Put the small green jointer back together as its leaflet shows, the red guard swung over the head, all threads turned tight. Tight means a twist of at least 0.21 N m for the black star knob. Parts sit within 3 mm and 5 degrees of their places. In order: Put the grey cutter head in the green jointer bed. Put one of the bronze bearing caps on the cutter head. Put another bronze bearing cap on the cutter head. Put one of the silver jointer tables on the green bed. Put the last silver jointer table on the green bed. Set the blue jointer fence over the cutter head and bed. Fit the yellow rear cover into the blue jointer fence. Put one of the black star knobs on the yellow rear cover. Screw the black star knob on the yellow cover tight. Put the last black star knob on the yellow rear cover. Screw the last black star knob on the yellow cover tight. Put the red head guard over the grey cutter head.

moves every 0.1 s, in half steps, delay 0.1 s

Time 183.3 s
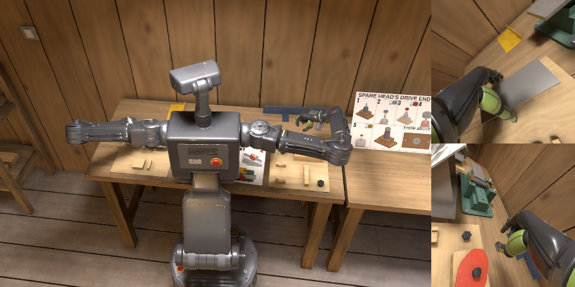C546 R593837594481597518429474565014t515526624i515567625m506543574r490540566l479539559e608782501 L393866606500600500486500401096t515509624i521397625m504398625r487398622l472398604e344781532

hold
hold
hold
Lt500495500i500506500m500505500r500505500l500504502
L498498501499500498500
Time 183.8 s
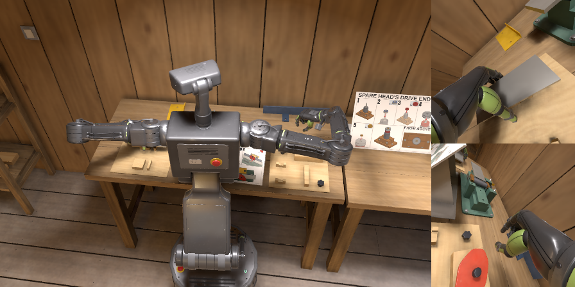C546 R593837594481597518429474565014t515526624i515567625m506543574r490540566l479539559e608782501 L393869605500600500486500401094t515508624i521399626m504399625r487398622l472399604e344781534

Lt500495500i500505500m500505500r500505500
Lt500495500i500504500m500505500r500505500l500502501
Lt500495500i500505500m500505500r500505500
Lt500495500i500505500m500505500r500505500l500502501
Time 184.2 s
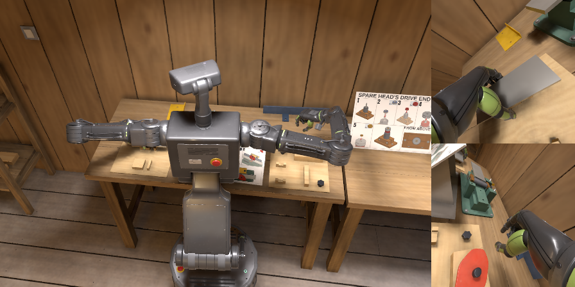C546 R593837594481597518429474565014t515526624i515567625m506543574r490540566l479539559e609782501 L393869606500600500486500401081t515502624i521405625m504405625r487405622l472403606e344781533

Lt500495500i500505500m500505500r500505500l500503501
Lt500495500i500505500m500505500r500505500l500504502
Lt500495500i501500500m500505500r500501500
Lt500499500i500499500m500505500r500499500l500508502
